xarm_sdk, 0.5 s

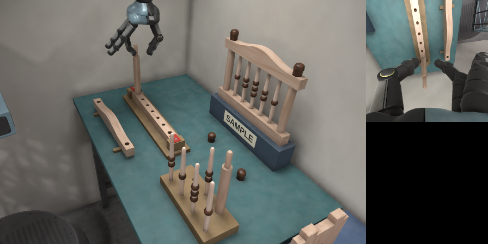R 660 21 312, -7 3 -100, -96 28 8, 37, tips 0 -31 176, 30 118 163, 0 29 178, -30 118 163. Base. Camera 145 -923 758, 49 64 -59, 81 -59 4
arm.set_servo_cartesian([659.9, 20.7, 312.3, 175.6, 0.5, -106.5])
arm.set_gripper_position(208)
arm.move_thumb(0.0, -31.5, 175.7)
arm.move_index(30.3, 117.5, 163.2)
arm.move_middle(0.0, 29.1, 178.2)
arm.move_ring(-30.3, 117.5, 163.2)
base.move(0.0, 0.0, 0.0)

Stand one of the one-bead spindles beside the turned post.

arm.set_servo_cartesian([624.5, -102.0, 305.2, 175.5, 0.0, -120.4])
arm.set_gripper_position(205)
arm.move_thumb(0.0, -31.3, 175.9)
arm.move_index(30.3, 126.4, 155.3)
arm.move_middle(0.0, 29.0, 178.3)
arm.move_ring(-30.3, 126.4, 155.3)
base.move(-0.1, 0.0, 0.0)
